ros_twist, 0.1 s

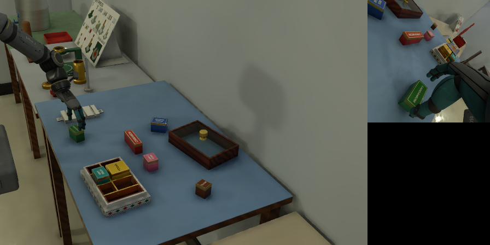R 395 90 65, 0 0 -100, 23 -97 0, 69, tips 13 -2 104, 20 80 105, 6 80 106. Base. Camera 153 -1139 771, 41 76 -50, 89 -46 3

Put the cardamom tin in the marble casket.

twist: {linear: {x: 0.000, y: 0.000, z: 0.000}, angular: {x: 0.00, y: 0.00, z: 0.00}}
gripper: {position: 0.069}
thumb: {thumb_x: 0.000, thumb_y: 0.000, thumb_z: 0.000}
index: {index_x: 0.000, index_y: 0.000, index_z: 0.000}
middle: {middle_x: 0.000, middle_y: 0.000, middle_z: 0.000}
cmd_vel: {linear: {x: 0.000, y: 0.000}, angular: {z: 0.00}}
